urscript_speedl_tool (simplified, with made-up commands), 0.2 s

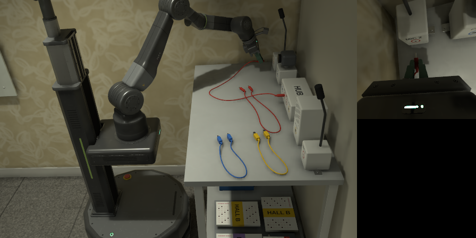R 339 791 1668, 44 89 12, -8 17 -98, 10. Base. Camera 843, -5 55 83, 100 9 0

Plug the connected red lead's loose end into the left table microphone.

speedl(in_tool([0.056, 0.008, 0.031, 0.00, 0.00, 0.00]), a=5)
rq_move(255)
set_base([0.000, 0.000, 0.00])
